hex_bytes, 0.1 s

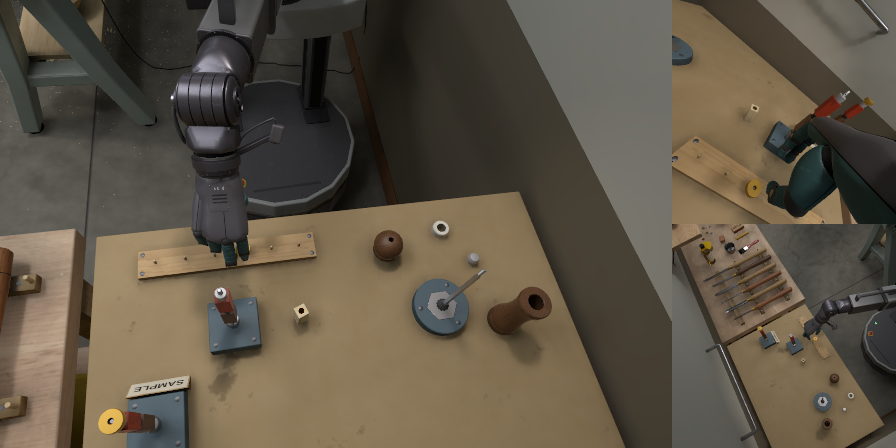R -88 640 281, 0 100 0, 13 0 -99, 35, tips 15 23 122, 24 73 123, 6 73 123, -9 31 78, -18 32 70. Base. Camera 1616, 10 89 44, 99 -11 0

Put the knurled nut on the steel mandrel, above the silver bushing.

8047CF8828008008009D6800800800800800800800800800800800800800800800800800800
